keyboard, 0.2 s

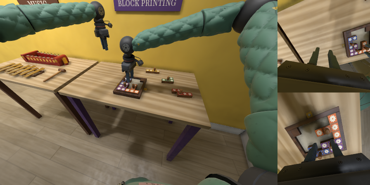R -57 347 540, 0 100 0, -38 0 -93, 44. L -252 209 745, 0 100 0, 67 0 -74, 30. Camera 441, 0 66 75, 100 0 0

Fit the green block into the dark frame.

R> d52 w16 e6 L> d1
